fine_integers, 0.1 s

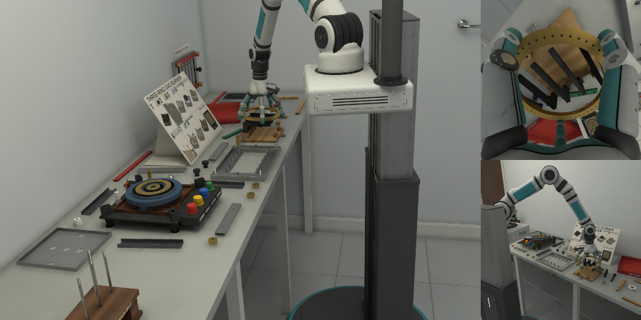R 341 -476 96, 6 -1 -100, 98 -18 6, 158, tips 0 -94 144, 87 -29 145, 53 72 146, -53 72 146, -87 -29 145. Base. Camera 202 1596 735, 11 -92 -37, -99 -8 -8
34055,-47634,9629,23783,19800,614,15810,0,-9400,14423,8691,-2907,14500,5309,7218,14604,-5328,7219,14607,-8713,-2923,14512,0,0,0

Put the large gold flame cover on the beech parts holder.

34079,-47421,9716,23780,19799,611,15116,0,-8013,14912,6358,-2390,15113,4309,5643,15109,-4320,5719,15109,-6605,-2375,15123,-7,2,0
